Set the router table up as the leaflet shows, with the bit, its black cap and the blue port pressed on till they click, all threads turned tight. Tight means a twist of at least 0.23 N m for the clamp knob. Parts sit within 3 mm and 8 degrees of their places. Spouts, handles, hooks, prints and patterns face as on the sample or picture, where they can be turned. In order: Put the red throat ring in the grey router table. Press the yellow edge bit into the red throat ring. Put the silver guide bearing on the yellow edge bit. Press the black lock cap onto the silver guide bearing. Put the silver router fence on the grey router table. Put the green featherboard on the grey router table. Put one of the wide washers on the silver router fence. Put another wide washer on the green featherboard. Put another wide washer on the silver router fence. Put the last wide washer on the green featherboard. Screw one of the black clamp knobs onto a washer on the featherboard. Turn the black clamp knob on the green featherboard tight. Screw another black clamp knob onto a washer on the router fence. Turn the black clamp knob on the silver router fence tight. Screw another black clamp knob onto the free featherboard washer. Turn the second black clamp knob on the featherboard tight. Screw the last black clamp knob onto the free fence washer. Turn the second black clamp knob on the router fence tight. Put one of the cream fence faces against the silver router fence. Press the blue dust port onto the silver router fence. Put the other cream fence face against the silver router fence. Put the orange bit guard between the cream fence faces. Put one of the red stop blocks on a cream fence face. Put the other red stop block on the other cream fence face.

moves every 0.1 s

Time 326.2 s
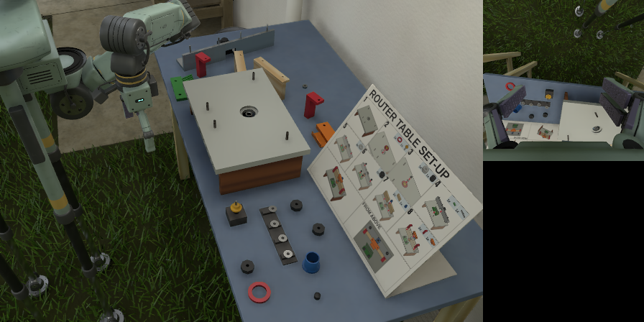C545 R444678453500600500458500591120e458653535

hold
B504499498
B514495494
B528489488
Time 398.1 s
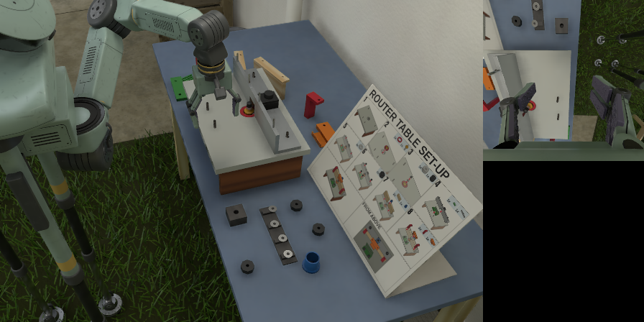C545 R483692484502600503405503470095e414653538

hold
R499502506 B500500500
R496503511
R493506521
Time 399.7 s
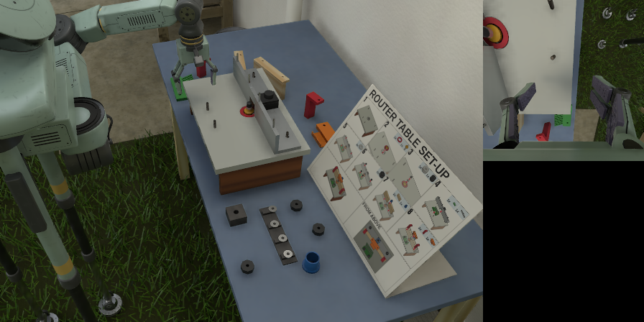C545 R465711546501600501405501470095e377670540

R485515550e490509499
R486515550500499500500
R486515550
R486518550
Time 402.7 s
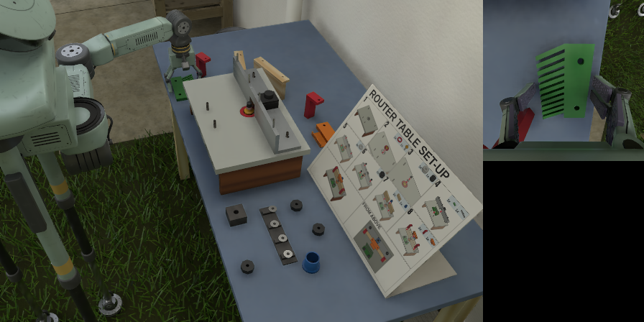C545 R448755603500600500404500472095e379695546

hold
R500501500500501499482
hold
hold
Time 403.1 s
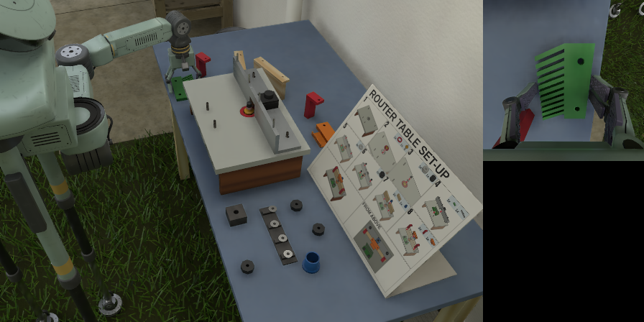C545 R448755603500600500404500473090e378695546

hold
hold
hold
hold
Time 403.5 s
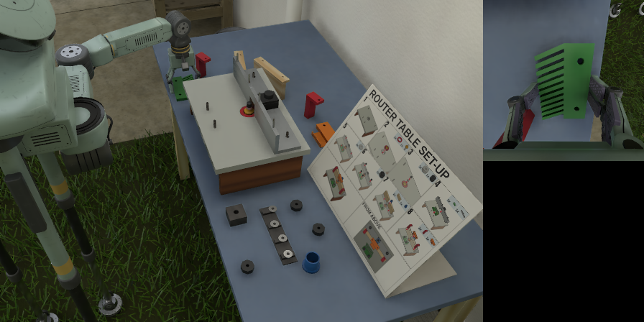C545 R448755603500600500404500473082e378695546

R500500500500499500490
hold
hold
hold
hold
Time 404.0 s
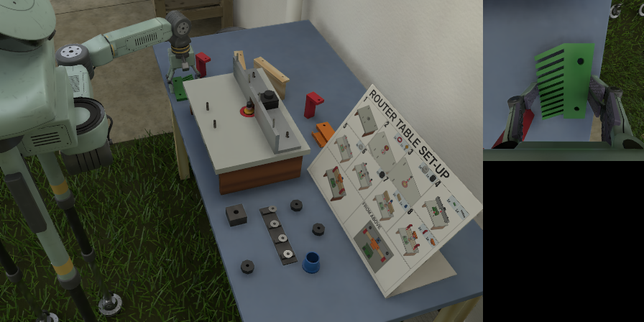C545 R448755603500600500404500472082e378695546

R500494500
R500487499
R500476497
R500467493
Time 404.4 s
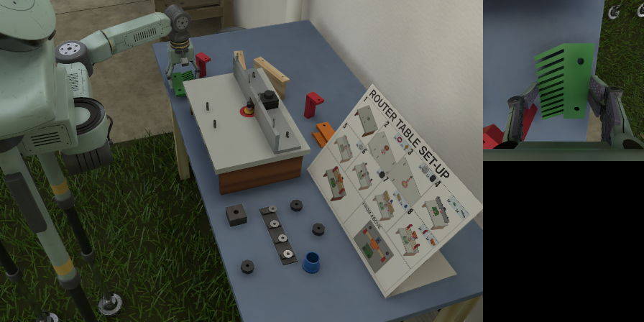C545 R448750602501600500404500472082e378693545

R500456489
R500451485
R500450479
R501453473
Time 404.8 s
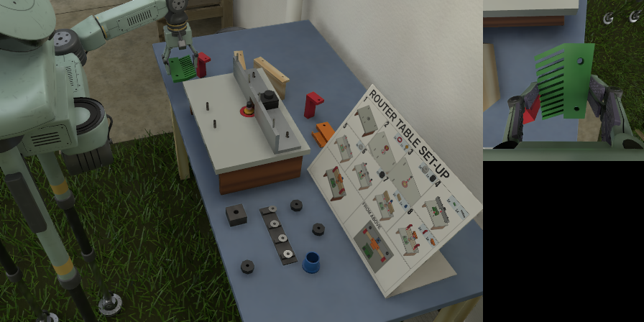C545 R448727594501600500404501472082e375682543

R504463463
R506472454
R509482450
R512488447
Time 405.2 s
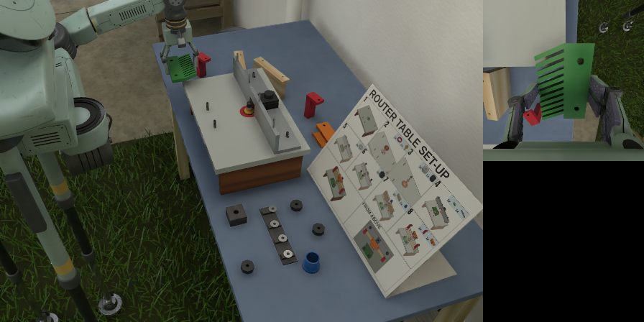C545 R451716575500600501404501472082e371675540

R517492446
R520493447
R523493449
R526493451
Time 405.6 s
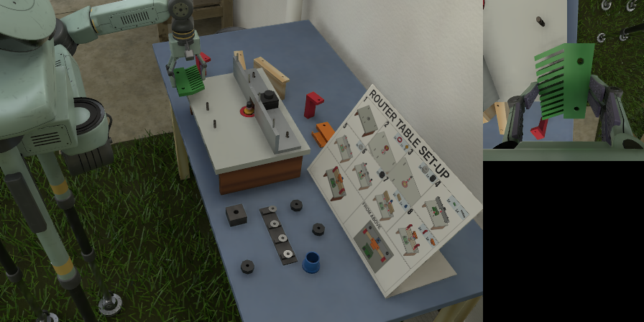C545 R460713553500600501404500472082e371671539

R530494452
R532495456
R532496460
R530497465
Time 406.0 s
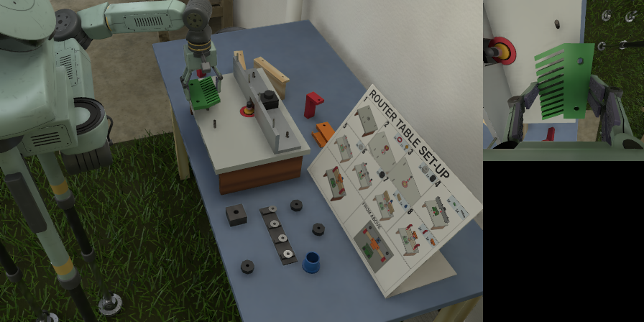C545 R473711535500600500404500472082e382666541

R527499472
R523501478500501500500
R517504484
R512506489
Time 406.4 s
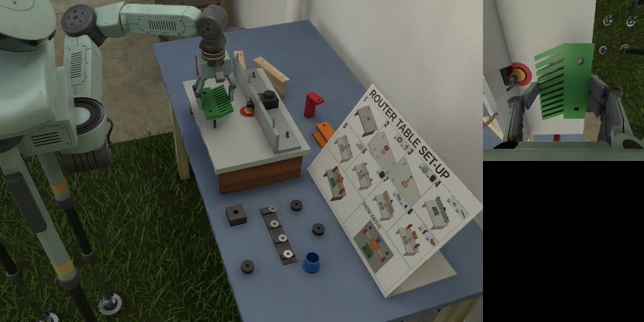C545 R482712526500600500404500473082e393663542

R507506494
R503505498
hold
hold
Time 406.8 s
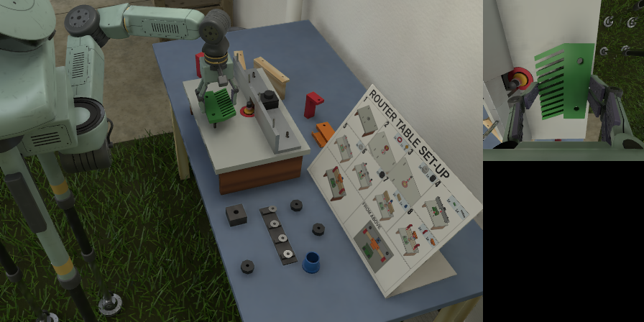C545 R483714525500600500404500473082e395664543

hold
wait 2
R500501500500499500500
R501502501501498500500
R501504502501498500500
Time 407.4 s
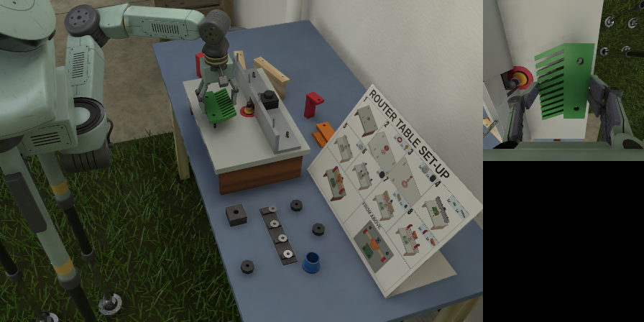C545 R483714526500600501404500471082e395664543

R500505502
R500505501500499500500
R500505500
R500505500
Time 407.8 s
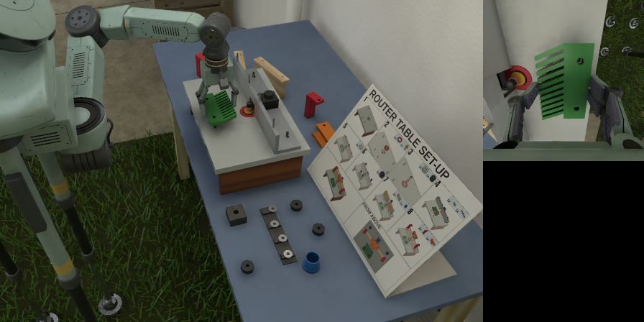C545 R483717526500600501405500470082e395665543

R500505500
R500505500
R500505500
R500506500
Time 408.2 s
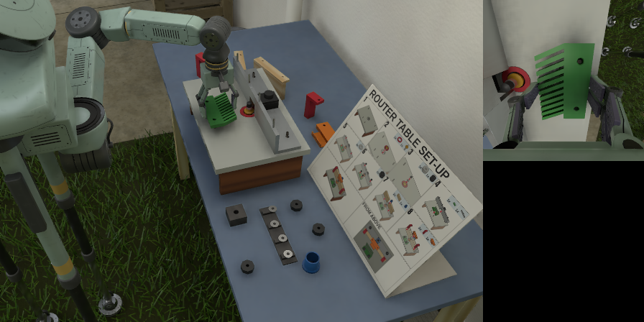C545 R483719526500600501405500470082e395666543

R500506500
R500505500
R500505500
R500505500
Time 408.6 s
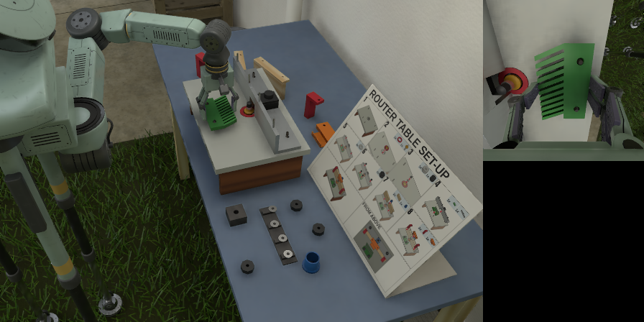C545 R483721526500600501405500470082e395667544

R500505500
R500505500
R500505500
R500505500
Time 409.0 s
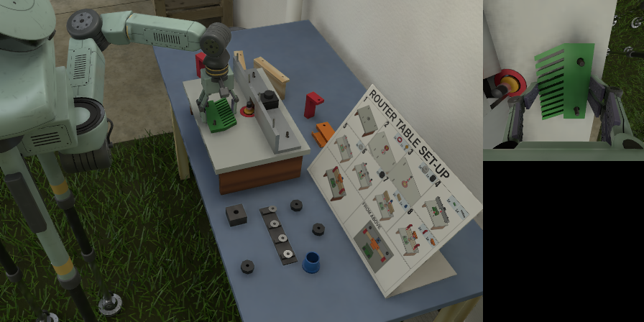C545 R483724526500600501405500470082e395668544

R500503500
R500501500
R500501500
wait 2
R500501500500500500510
